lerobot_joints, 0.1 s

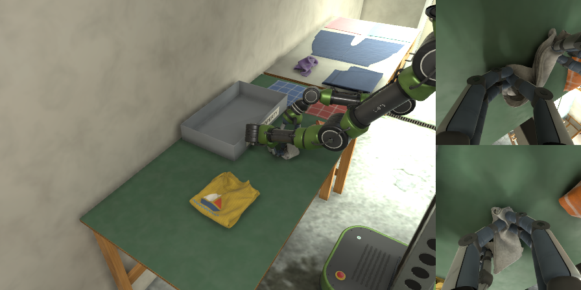R joints -18 11 81 20 -54 149, 568 -30 27, 3 3 -100, -74 -67 -4, 0, tips 0 -12 145, 12 3 147, -12 5 147. L joints 0 28 46 59 -100 66, 556 77 17, -14 -38 -91, -31 -86 41, 0, tips 0 5 144, 12 -1 145, -12 1 145. Torso joints 697. Base. Camera 53 1164 1004, 49 -61 -62, -80 -59 -4
{"right_j1.pos": -17.7, "right_j2.pos": 10.5, "right_j3.pos": 80.9, "right_j4.pos": 20.4, "right_j5.pos": -53.6, "right_j6.pos": 148.8, "right_grip.pos": 0, "right_thumb_x.pos": 0.0, "right_thumb_y.pos": -12.2, "right_thumb_z.pos": 144.9, "right_index_x.pos": 11.5, "right_index_y.pos": 3.3, "right_index_z.pos": 146.6, "right_middle_x.pos": -11.5, "right_middle_y.pos": 4.9, "right_middle_z.pos": 146.7, "left_j1.pos": 0.2, "left_j2.pos": 27.9, "left_j3.pos": 45.7, "left_j4.pos": 58.9, "left_j5.pos": -100.0, "left_j6.pos": 65.9, "left_grip.pos": 0, "left_thumb_x.pos": 0.0, "left_thumb_y.pos": 4.7, "left_thumb_z.pos": 144.3, "left_index_x.pos": 11.5, "left_index_y.pos": -1.0, "left_index_z.pos": 145.0, "left_middle_x.pos": -11.5, "left_middle_y.pos": 1.0, "left_middle_z.pos": 145.2, "t1.pos": 697.5, "forward.pos": 0.0, "left.pos": 0.0, "turn_left.pos": 0.0}

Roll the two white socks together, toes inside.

{"right_j1.pos": -17.3, "right_j2.pos": 7.6, "right_j3.pos": 86.8, "right_j4.pos": 24.0, "right_j5.pos": -53.1, "right_j6.pos": 146.4, "right_grip.pos": 0, "right_thumb_x.pos": 0.0, "right_thumb_y.pos": -1.9, "right_thumb_z.pos": 141.0, "right_index_x.pos": 11.5, "right_index_y.pos": -5.6, "right_index_z.pos": 142.7, "right_middle_x.pos": -11.5, "right_middle_y.pos": -4.0, "right_middle_z.pos": 142.8, "left_j1.pos": 0.1, "left_j2.pos": 27.9, "left_j3.pos": 45.2, "left_j4.pos": 58.7, "left_j5.pos": -99.6, "left_j6.pos": 65.6, "left_grip.pos": 0, "left_thumb_x.pos": 0.0, "left_thumb_y.pos": -5.9, "left_thumb_z.pos": 139.0, "left_index_x.pos": 11.5, "left_index_y.pos": 5.1, "left_index_z.pos": 142.5, "left_middle_x.pos": -11.5, "left_middle_y.pos": 8.1, "left_middle_z.pos": 142.5, "t1.pos": 697.3, "forward.pos": 0.0, "left.pos": 0.0, "turn_left.pos": 0.0}
